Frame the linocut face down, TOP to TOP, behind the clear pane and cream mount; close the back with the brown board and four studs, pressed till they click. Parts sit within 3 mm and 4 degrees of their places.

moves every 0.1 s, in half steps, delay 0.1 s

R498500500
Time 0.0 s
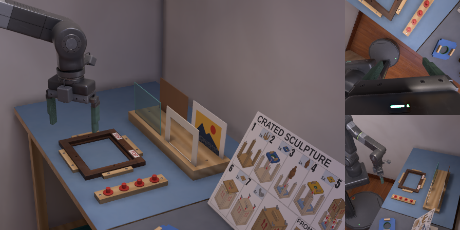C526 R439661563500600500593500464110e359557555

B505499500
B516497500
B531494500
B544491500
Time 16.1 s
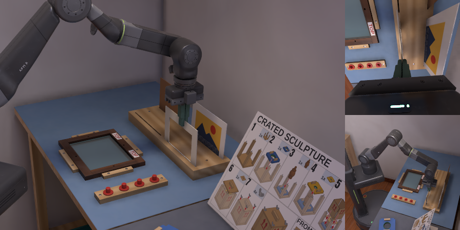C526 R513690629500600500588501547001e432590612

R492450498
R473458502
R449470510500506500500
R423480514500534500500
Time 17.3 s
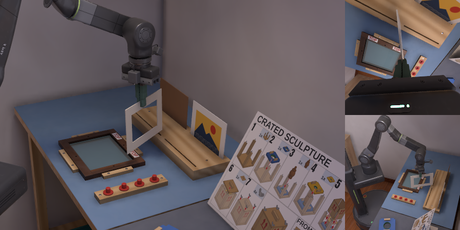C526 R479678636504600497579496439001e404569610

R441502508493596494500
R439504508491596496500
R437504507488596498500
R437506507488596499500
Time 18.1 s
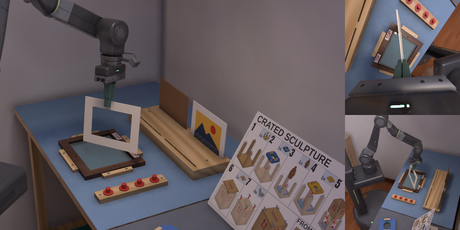C526 R452681640490598481448479417001e395567614

R434524513492572511500
R451528508494542507500
R471526504497516504500
R487516501
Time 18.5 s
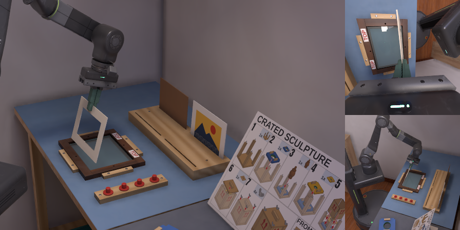C526 R440686642475595483417470453001e395568617

hold
hold
hold
R498508498
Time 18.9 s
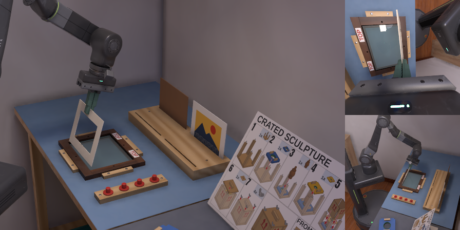C526 R438689642474595483416469456001e396569618

R498516498500498498500
R496512499
R495504503
R498504500504502503500
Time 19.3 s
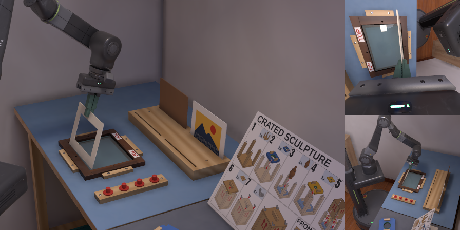C526 R437691642475595483416469455001e396569619

R499508494505502503540
R502506492504502501540
R499500496502500500540
R498498500500500500540
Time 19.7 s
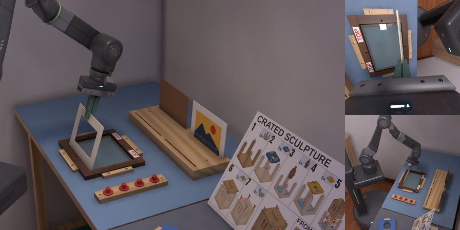C526 R438693642473595485416469456002e398570619

R498498500500500500535
hold
hold
hold
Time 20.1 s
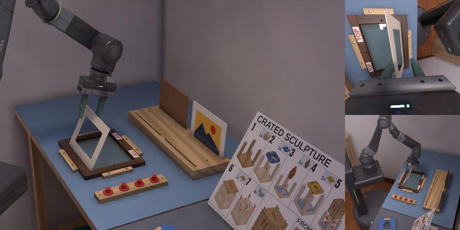C526 R438693642473595485416469455047e398570619

R500500500
R507506504
R518514510
R531524517
R539532520
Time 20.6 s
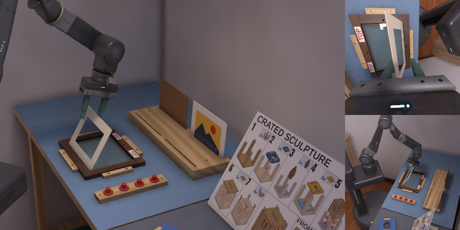C526 R440694643473595485416469455047e400571620

R539540520
R537544518
R534550515
R526554512
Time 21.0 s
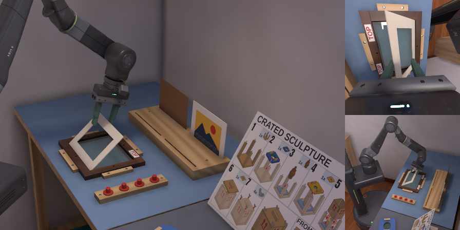C526 R449703648472595485416469455047e409579627

R519554508
R513552507
R507540504
R504526503
